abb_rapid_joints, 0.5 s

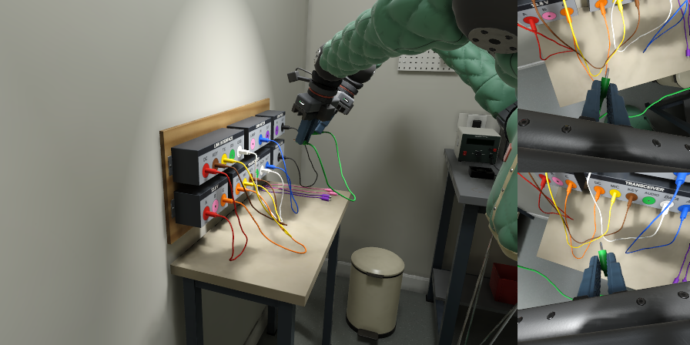R joints 137 30 -122 126 -92 47 67, 660 11 1105, 47 26 -84, 48 -88 -1, 11. L joints 138 52 -124 126 -80 61 41, 661 188 1111, 35 -18 -92, -46 -89 0, 11. Torso joints 583. Base. Camera 424 1116 1321, 34 -89 -30, -93 -36 1
T_ROB_R: MoveAbsJ [136.7,30.4,-122.1,125.6,-91.7,47.4,67.2], vmax, fine, tool0;
T_ROB_R: g_MoveTo 10.8;
T_ROB_L: MoveAbsJ [137.9,51.9,-124.4,126.1,-79.5,60.8,40.7], vmax, fine, tool0;
T_ROB_L: g_MoveTo 10.9;
Set_torso [583.2];
Set_base [0.0,0.0,0.0];

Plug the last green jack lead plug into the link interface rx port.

T_ROB_R: MoveAbsJ [132.4,24.9,-130.1,120.9,-106.4,54.8,98.8], vmax, fine, tool0;
T_ROB_R: g_MoveTo 0.0;
T_ROB_L: MoveAbsJ [133.1,39.8,-125.0,115.1,-83.9,64.1,69.0], vmax, fine, tool0;
T_ROB_L: g_MoveTo 0.0;
Set_base [-0.1,-0.1,0.0];
